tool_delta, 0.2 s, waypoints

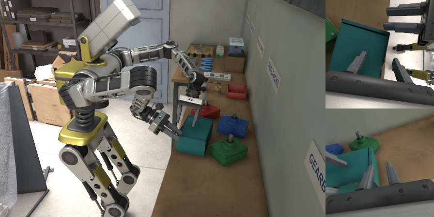R 74 610 892, 83 47 -31, -35 0 -94, 30. L 116 606 992, -23 86 -45, -94 -7 34, 66. Base. Camera 718, 1 47 88, 100 -1 0

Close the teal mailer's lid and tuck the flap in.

R533524505500500500500 L496508456500500500500
